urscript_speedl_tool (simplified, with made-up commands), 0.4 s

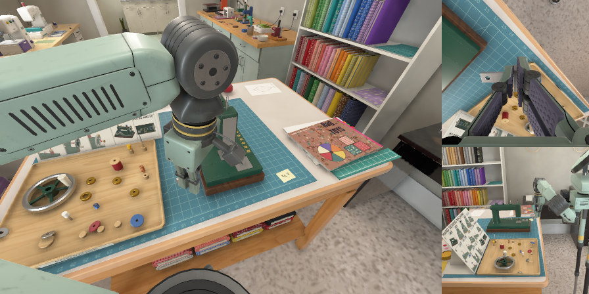R -61 310 227, -15 99 4, -42 -3 -91, 4. Base. Head -17 43. Camera 480, 0 68 73, 100 0 0

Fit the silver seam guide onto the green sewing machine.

speedl(in_tool([0.139, -0.195, 0.016, 0.26, 0.02, -0.61]), a=5)
rq_move(255)
set_base([0.000, 0.000, 0.000])
set_head([0.00, 0.00])
